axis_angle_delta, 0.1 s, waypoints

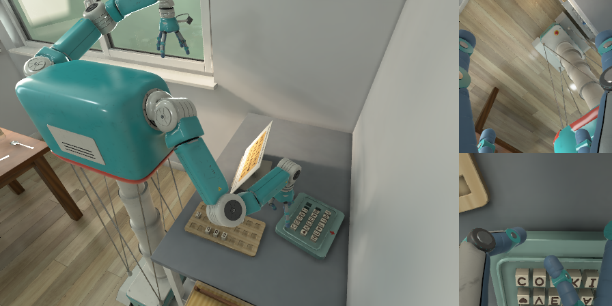R 169 -610 77, -2 0 -100, 50 -87 -1, 28, tips 0 -21 124, 91 0 113, 0 21 123, -96 0 109. L 418 -16 568, 0 0 -100, 0 -100 0, 126, tips 0 73 123, 73 0 123, 0 -73 123, -73 0 123. Base. Camera -476 -656 894, 70 30 -65, 39 -92 0

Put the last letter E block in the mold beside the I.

right position: -2.2 3.6 0.1; rotation: 0.03 -0.02 1.00 13.7; gripper: 2.8; thumb: 0.0 0.0 0.0; index: 0.3 0.0 -0.3; middle: 0.0 0.1 0.0; ring: 0.1 0.0 0.1
left position: 0.1 0.0 0.0; rotation: -0.23 0.97 0.08 0.1
base: 0.0 0.0 0.0
